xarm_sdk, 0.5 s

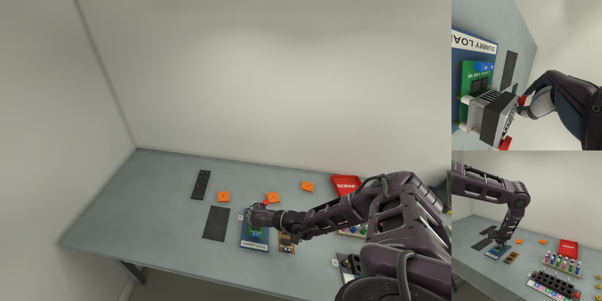R 443 -286 106, 84 -11 -54, 13 99 0, 11, tips 13 23 105, 12 56 106, 6 36 62, -8 34 56, -18 33 50. Base. Camera 127 -37 758, 69 -30 -66, -41 -91 0
arm.set_servo_cartesian([442.8, -286.0, 106.0, 179.9, 57.4, 172.7])
arm.set_gripper_position(116)
arm.move_thumb(12.5, 22.8, 104.8)
arm.move_index(12.3, 56.2, 106.1)
arm.move_middle(5.7, 36.5, 62.3)
arm.move_ring(-8.4, 34.0, 55.5)
arm.move_little(-17.8, 32.7, 49.8)
base.move(0.0, 0.0, 0.0)

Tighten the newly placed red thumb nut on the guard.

arm.set_servo_cartesian([443.5, -286.9, 106.2, 179.7, 57.3, 166.5])
arm.set_gripper_position(0)
arm.move_thumb(18.8, 65.4, 78.3)
arm.move_index(22.0, 13.2, 76.4)
arm.move_middle(5.7, 36.6, 56.8)
arm.move_ring(-8.3, 34.0, 52.3)
arm.move_little(-16.8, 32.8, 46.2)
base.move(-0.1, 0.0, 0.0)
